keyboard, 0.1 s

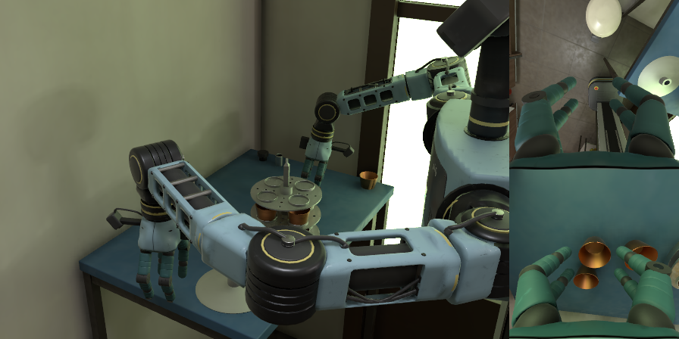R 160 765 1463, -14 99 4, -26 0 -97, 60, tips 19 -38 131, 19 38 131, -19 39 131, -19 -39 131. L -150 623 823, 0 100 0, 19 0 98, 49, tips 19 33 131, 19 -32 131, -19 -32 131, -19 32 131. Base. Camera 825, 0 45 89, 100 0 0

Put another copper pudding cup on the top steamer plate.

-
